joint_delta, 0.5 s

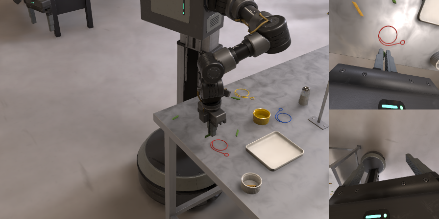R joints 133 38 -132 93 -75 32 137, 538 -374 303, 0 0 -100, 0 -100 0, 110. L joints 103 57 -122 101 -73 5 -67, 461 455 80, -8 3 -100, 34 94 0, 7. Torso joints 776. Base. Camera 1487 1059 1087, -62 -50 -61, -62 78 -1

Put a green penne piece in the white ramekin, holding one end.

R500500500499500500499500 L506455429257477556076499 B500500500
